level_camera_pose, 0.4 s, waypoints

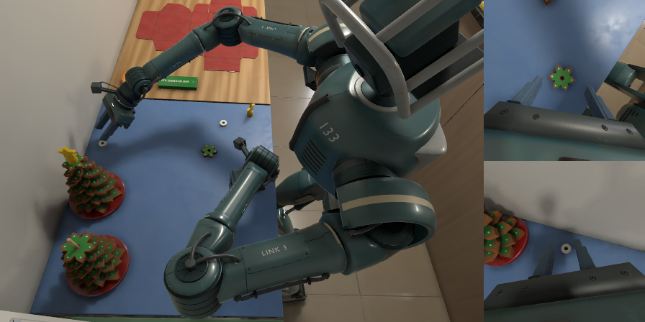R -380 769 595, -62 71 -34, -49 -2 87, 39. L 66 772 425, -7 96 25, 96 0 29, 83. Base. Camera 829, 5 84 55, 100 -6 0
R405692399438571466451498587039 L516693356493596525596500529083 B500500500

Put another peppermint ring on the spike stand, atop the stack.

R402702397 L516693356493596525596500530083
